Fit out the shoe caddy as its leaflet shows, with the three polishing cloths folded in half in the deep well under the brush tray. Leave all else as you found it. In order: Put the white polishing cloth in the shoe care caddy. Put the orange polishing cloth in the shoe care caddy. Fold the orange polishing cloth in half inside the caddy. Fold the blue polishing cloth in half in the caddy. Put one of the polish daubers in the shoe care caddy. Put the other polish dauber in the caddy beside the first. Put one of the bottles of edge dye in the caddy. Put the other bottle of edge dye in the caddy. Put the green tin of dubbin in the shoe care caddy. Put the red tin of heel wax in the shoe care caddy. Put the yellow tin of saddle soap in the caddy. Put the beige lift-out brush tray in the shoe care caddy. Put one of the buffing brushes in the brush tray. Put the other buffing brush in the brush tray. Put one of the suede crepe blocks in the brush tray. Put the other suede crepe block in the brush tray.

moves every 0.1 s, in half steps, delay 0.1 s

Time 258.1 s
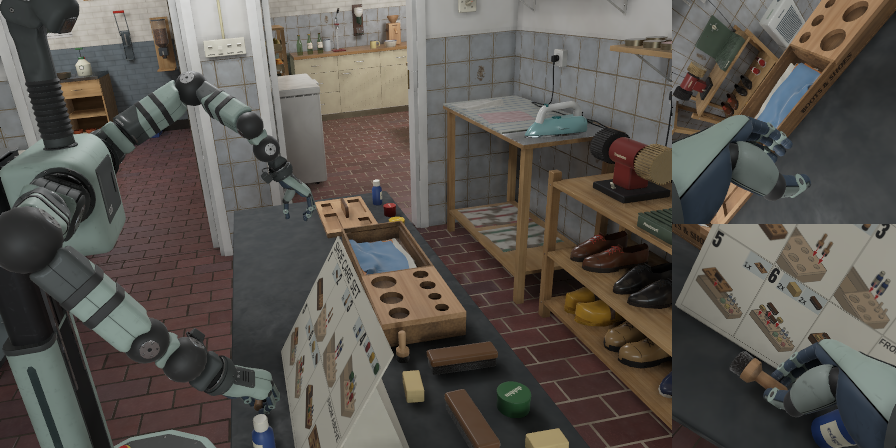C523 R450669450496594534599500511010t513527604i517550605m503550605r490544602e386568420 L460636594479598497403479484036t513485605i518437605m504436605r489436602e395550625

hold
hold
R497490506
R496484510
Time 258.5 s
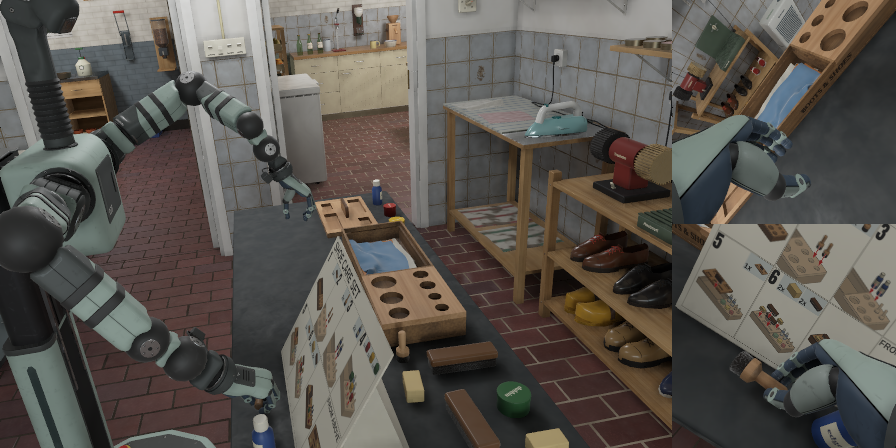C523 R450668450496594534599500511010t513527604i517550605m503550605r490544602e386568420 L460636594479598497403479484036t513485605i518437605m504436605r489436602e395550625

R497474517
R497464525e517462517
R498456535499498499500e519452523
R496456542497500500500e522450529
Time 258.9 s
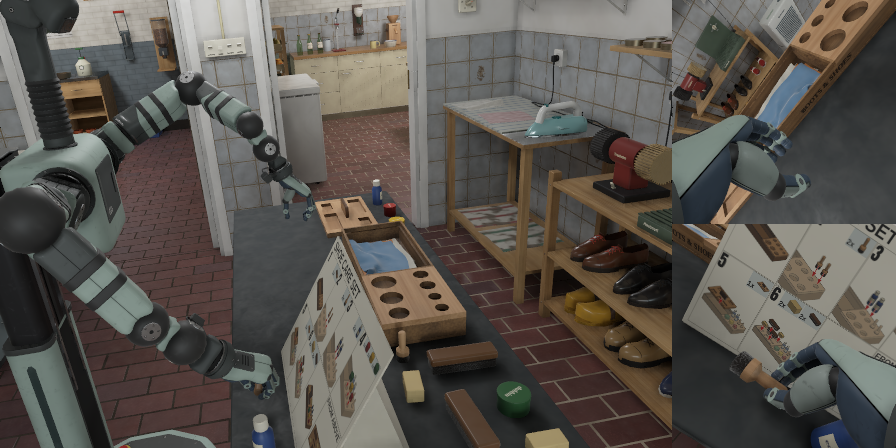C523 R450662454496594534599500511010t513527604i517550605m503550605r490544602e388562422 L460636594479598497403479484036t513485605i518437605m504436605r489436602e395550625

R497458547497502500500e525450535
R497464552494502500500
R499474557492502500500
R500478561489504500500
